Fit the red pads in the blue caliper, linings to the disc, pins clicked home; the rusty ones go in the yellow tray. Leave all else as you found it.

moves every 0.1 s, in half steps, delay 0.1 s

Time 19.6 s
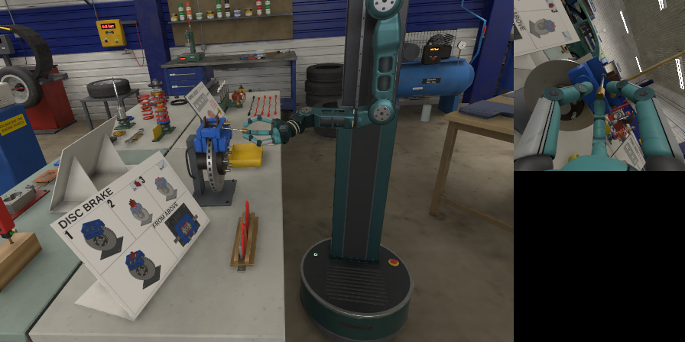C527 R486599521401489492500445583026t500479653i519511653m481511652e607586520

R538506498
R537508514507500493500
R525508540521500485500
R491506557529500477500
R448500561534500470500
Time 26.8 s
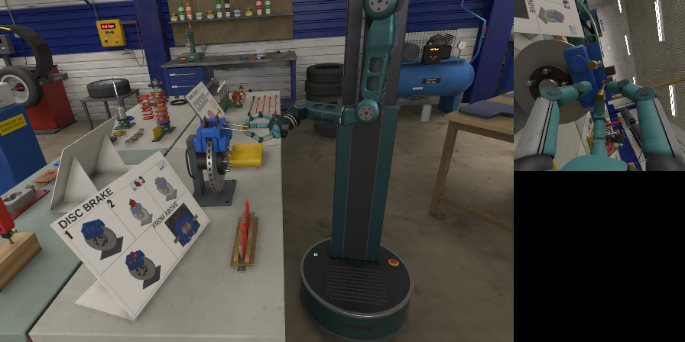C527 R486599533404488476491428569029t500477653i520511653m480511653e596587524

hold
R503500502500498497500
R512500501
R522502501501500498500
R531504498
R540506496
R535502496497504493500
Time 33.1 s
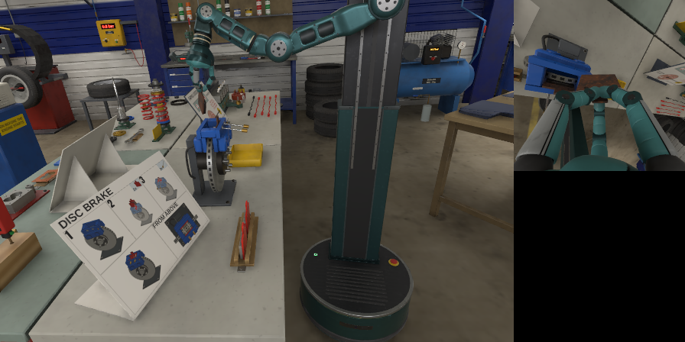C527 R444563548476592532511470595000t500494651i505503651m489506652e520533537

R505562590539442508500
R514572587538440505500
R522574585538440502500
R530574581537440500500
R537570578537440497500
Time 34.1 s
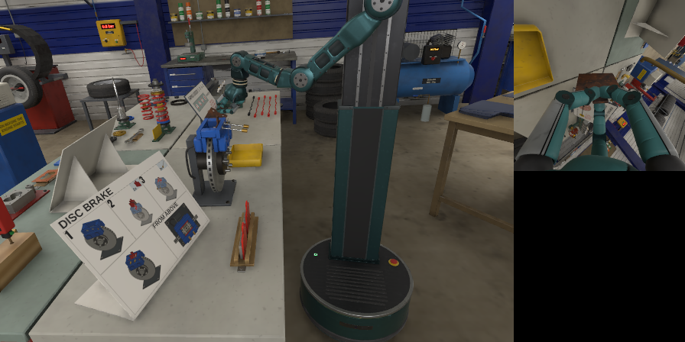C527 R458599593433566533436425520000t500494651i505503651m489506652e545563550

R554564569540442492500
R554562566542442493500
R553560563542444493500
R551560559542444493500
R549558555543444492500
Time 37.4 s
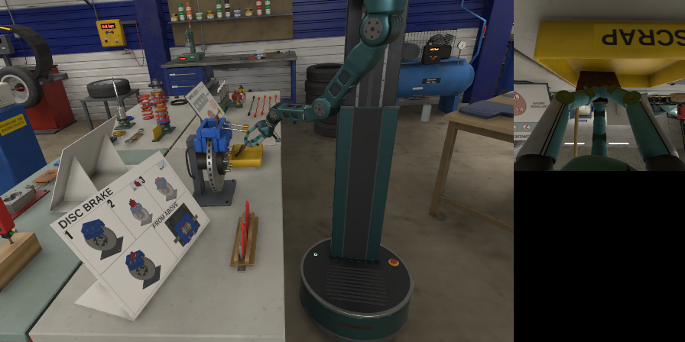C527 R481650621424564504464462415000t500494651i506503651m489506653e564591558

hold
hold
R500502500t500524482i470482471m535480469
R500504500t500512491i482490485m523487483
Rt500493499i503502497m502499496
R501504498t500484502i514508501m492505500
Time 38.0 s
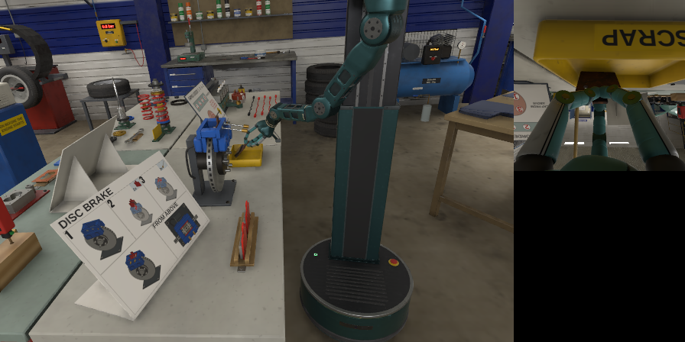C527 R481650621423564504464462415001t500493650i506503651m489506653e564590558

R501504498t500483503m490505500
R501504498t500486503i513508503m491505501
R500504500t500496501i508505502m496502501
R502502501i505503501
R509494501t500502499m501500500
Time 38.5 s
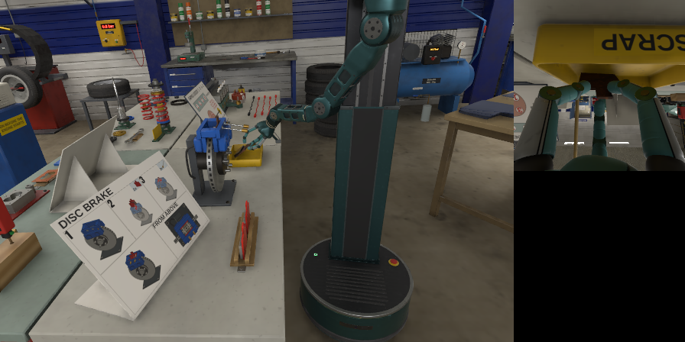C527 R481651621423564504464462415033t500475653i522513653m479512653e563590558

R518486498t500504498i496498498m504498498
R528478498t500506498i491495497m506496497
R532474493497502500500t500507498i489494496m508495497
R520482475487514501500t500506497i490494496m508495496
R505494449476528500500t500496502i503502502m495503502
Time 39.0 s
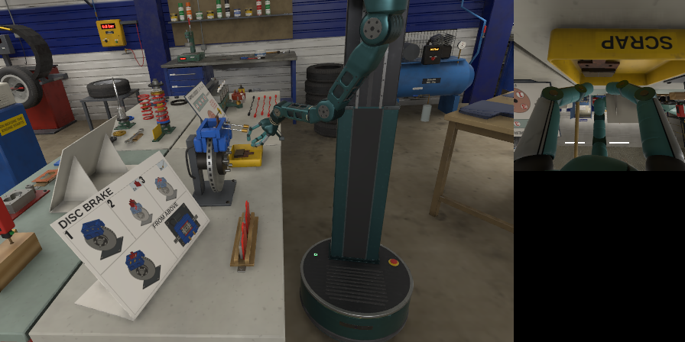C527 R487646620423564504462460417016t500483650i515508650m486508650e569595553

R495502415467538498500
R492502388464542499500
R493500377464542499500
R492500374466540500500t500499500
R494500375466538500500
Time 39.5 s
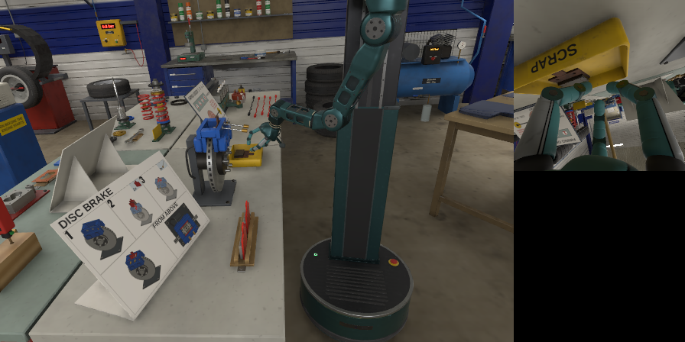C527 R486646593427567512437440451028t500478653i519511652m481511652e572600540

R495500373467536498500
R492500374470534498500
R492500374470536498500
R495498373470536498500
R495496370470536498500
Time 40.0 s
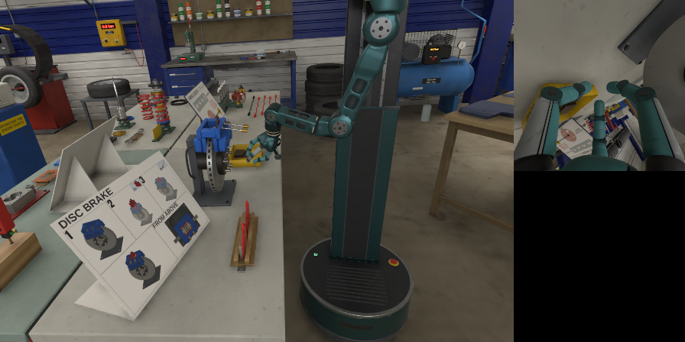C527 R485646560433572517426433494028t500477653i519511652m480511652e573602529

R495496373470534498500
R495494373471534496500
R495492373472536495500
R495490373470536493500
R498488373470536491500
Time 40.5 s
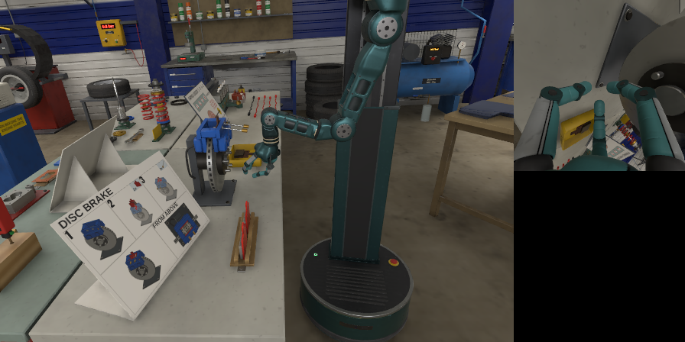C527 R485644526442579519429440535028t500477653i519511652m480511652e569601522

R498484373471536489500
R498478376473534483500
R500472377474534479500
R499466378473534473500
R498464380473532469500
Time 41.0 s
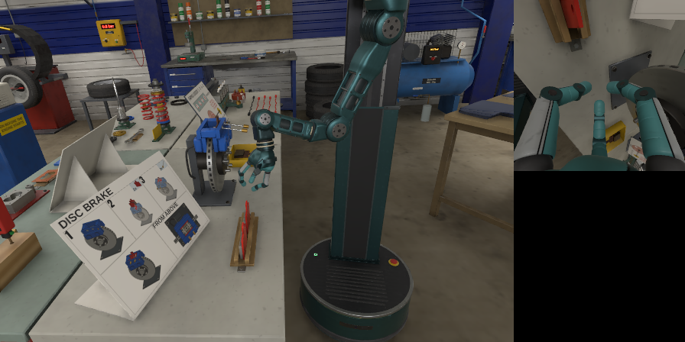C527 R486639493462591515439463570028t500477653i519511652m480511652e557594511

R490472387474530461500
R485482398476528458500
R486492431481524464500
R490498463486516475500
R495500486492508487500
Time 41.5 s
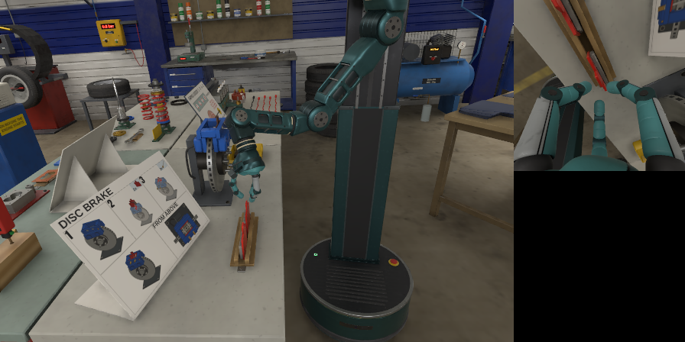C527 R485634467496600503453496588028t500477653i519511652m480511652e540579503

hold
hold
hold
hold
hold
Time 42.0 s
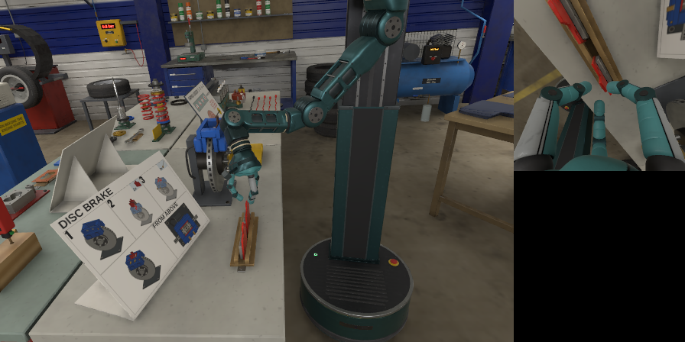C527 R484634466500600500454500589028t500477653i519511652m480511652e539579503

hold
R499502502
hold
hold
hold
R500514503499502502500t500505500i496498500m504498500
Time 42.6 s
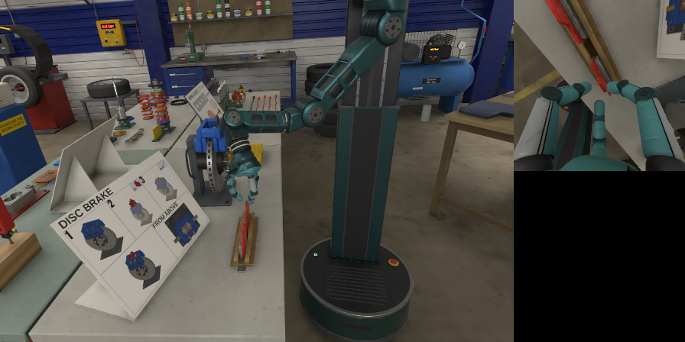C527 R484634466500600500454500589028t500477653i519511652m480511652e539578503

R499528504
R499532504500502500500t500505500i496498500m504498500
R499526502t500505500i496498500m504498500
R500520500t500505500i496498500m504498500
R500514500t500505500i496498500m504498500
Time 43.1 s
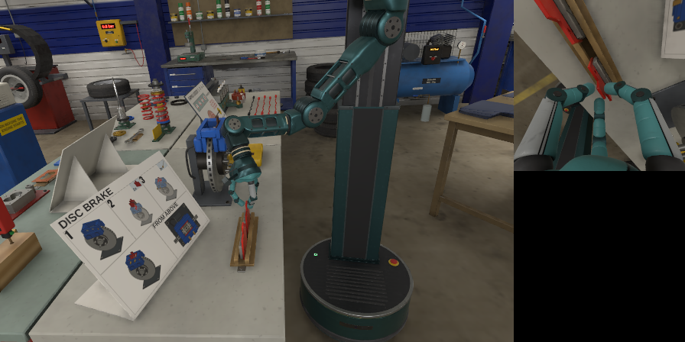C527 R484641467499600500456500590016t500485653i514508653m485509652e539579504

Rt500505500i496497500m504498500
Rt500505500i495497500m504498500
Rt500506500i500500499m504498500
Rt500507499i500500499m505497500
Rt500507496i490494495m508496496
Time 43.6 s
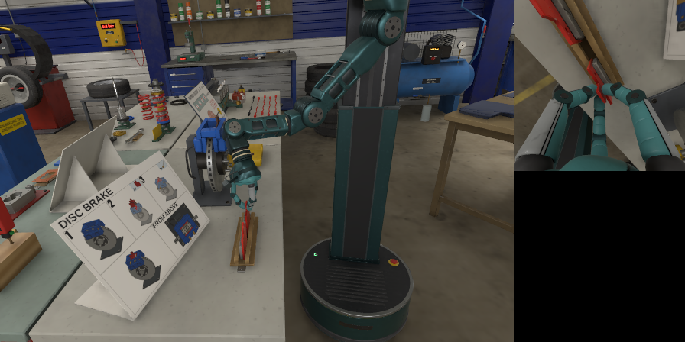C527 R484642467499600500455500590006t500491654i512507653m490506653e539579504

Rt500517489i475486484m520489485
Rt500525481i464479471m530483472
Rt500527479i463479467m531482470
Rt500527480i463479467
hold
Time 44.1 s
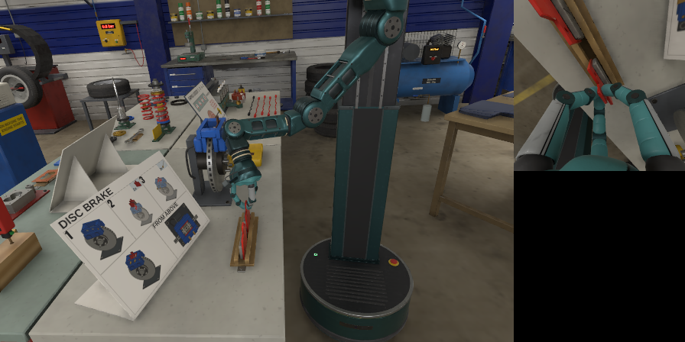C527 R484643467499600500456500590000t500494651i511506652m494503650e539579504

hold
hold
hold
R500496500
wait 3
R500492500
R502480501e504488501
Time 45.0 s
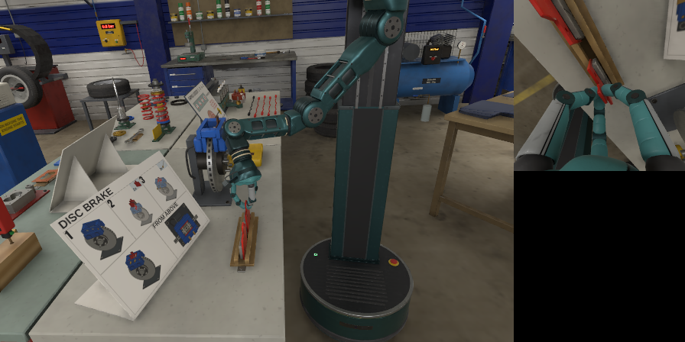C527 R484642467499600500455500590000t500494651i511506652m494503650e539579504

R503466500e504472501
R500450500e503462500
R500450500e503464500
R500456500e502466501
R502464501e503466500
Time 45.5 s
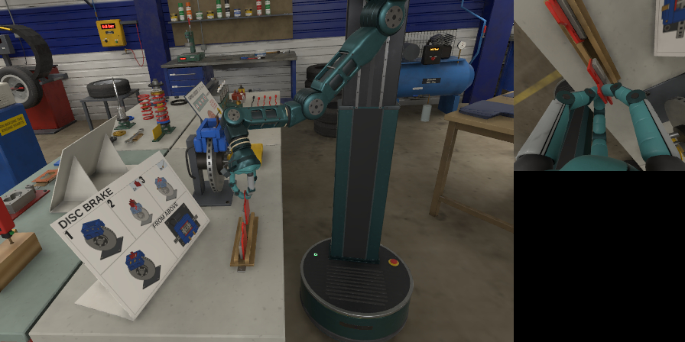C527 R484631467499600500456500590000t500494651i511506652m494503650e539570504

R500464500e503464500
R500464500e503464500
R500464500e503464500
R502472501e503464500
Re502474501
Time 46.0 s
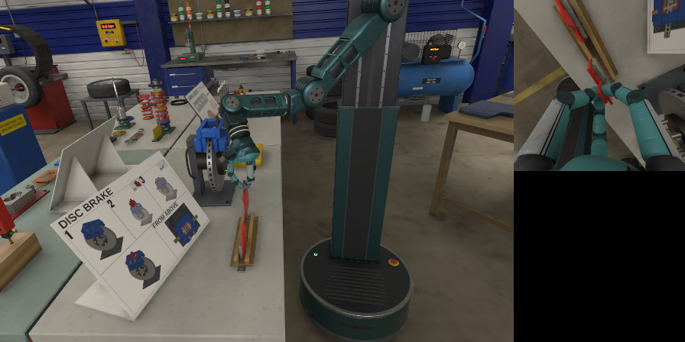C527 R484622467499600500456500590000t500494651i511506652m494503650e539561504

hold
R500498500
hold
hold
R497490500501490506500
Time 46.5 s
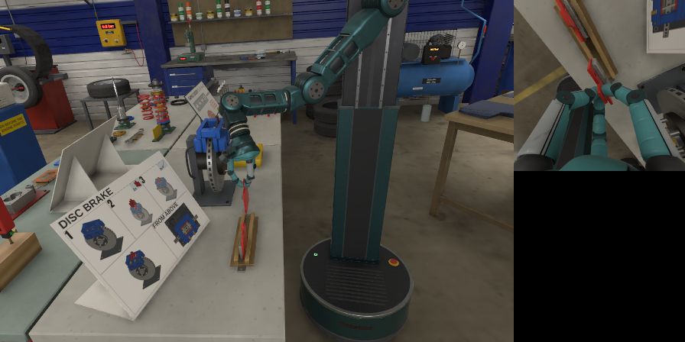C527 R484622467499600500455500590000t500494651i511506652m494503650e539559504

R489484505501476508500
R476474510503456512500
R460466518507442517500
R448460524508434520500
R441456531506432522500
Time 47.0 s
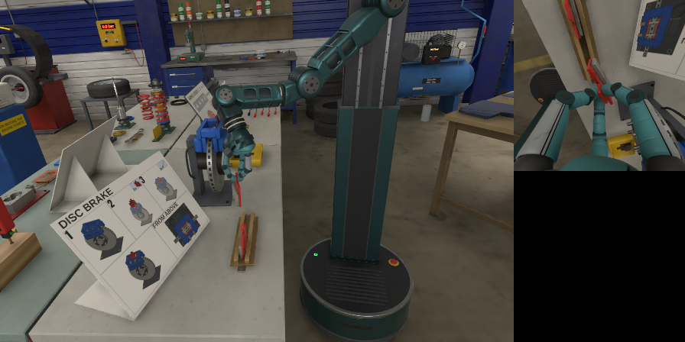C527 R475615471486599501423488563000t500494651i511506652m494503650e533552502

R437452533506432522500
R435450535506430522500
R437448536505430524500
R439444540505428524500
R442440542506428522500
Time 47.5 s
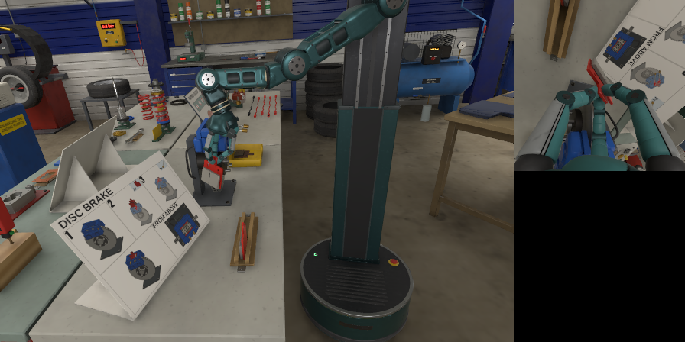C527 R458602480468594490405468504000t500494651i511506652m494503650e523538503

R447436543506428519500
R453430545507428517500
R461424548507428515500
R468418551508428513500
R474414553509428511500
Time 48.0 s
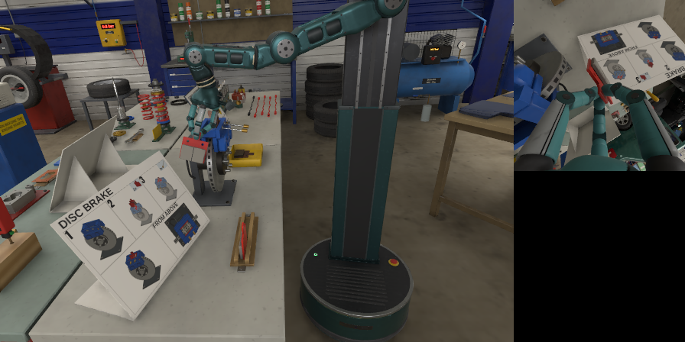C527 R445583493467590473429457444000t500494651i511506652m494503650e517526510

R482412556513426509500
R491414560514428508500
R501424567517428507500
R509436573520428507500
R518462582525430503500
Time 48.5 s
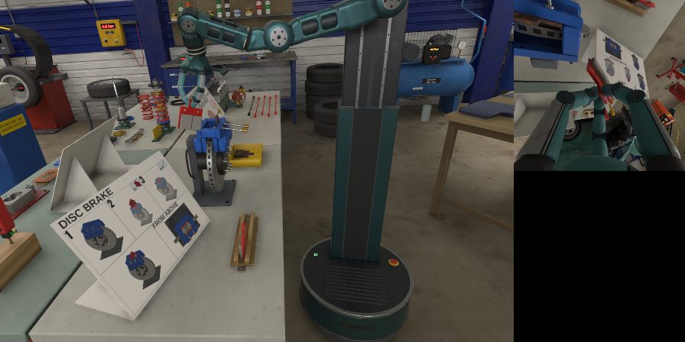C527 R443562510481593468485465408000t500494651i511506652m494503650e515521517

R522488585526432501500
R522506580529434501500
R518514567529440501500
R513516544523454499500
R508512523516470499500
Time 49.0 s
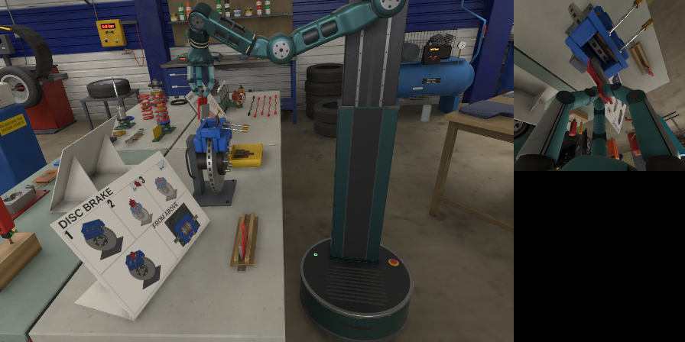C527 R448564530495599485538488408000t500494651i511506652m494503650e518532522

R505504506509484501500
hold
hold
hold
hold
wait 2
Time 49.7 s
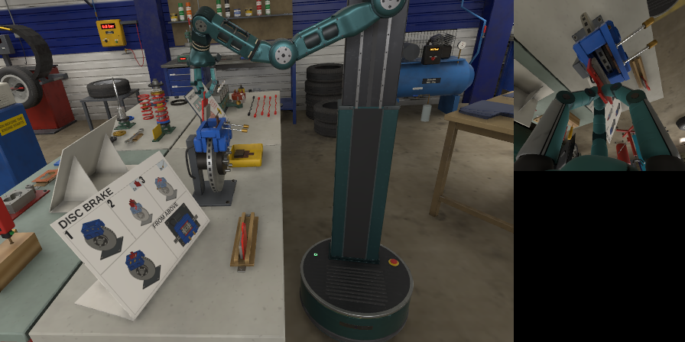C527 R449565531495599488544492411000t500494651i511506652m494503650e519534522

R503498500
hold
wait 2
R500508503494500495500
R499520504490498490500
R499522504
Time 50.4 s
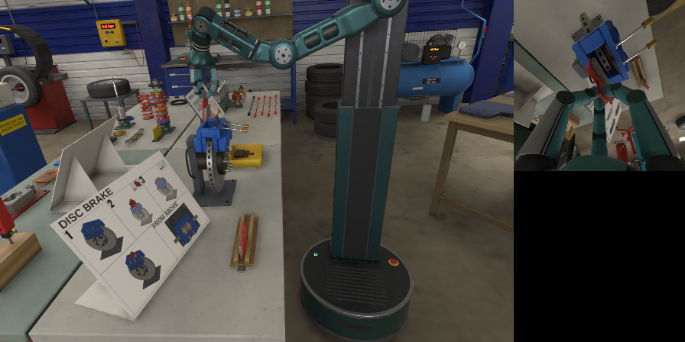C527 R449566531497599485544488411000t500494651i511506652m494503650e519533524

R499516502497500498500
R500510507
R501506513502500501500
R498510506506500502500
R496518495512500504500
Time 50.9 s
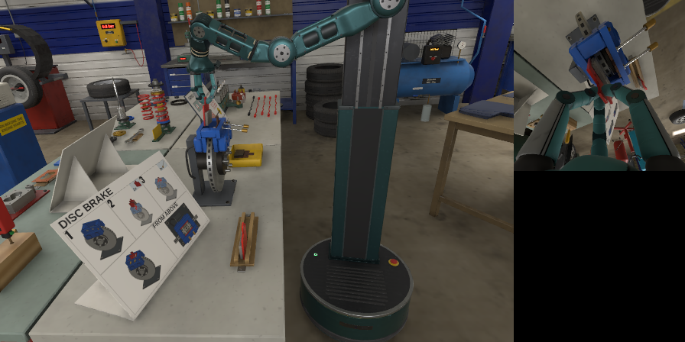C527 R448571533499599484544486411000t500494651i511506652m494503650e519533524

R496526485515500503500
R496530482513500502500
R497532488510500500500
R497534493507500497500
R497534498502500494500
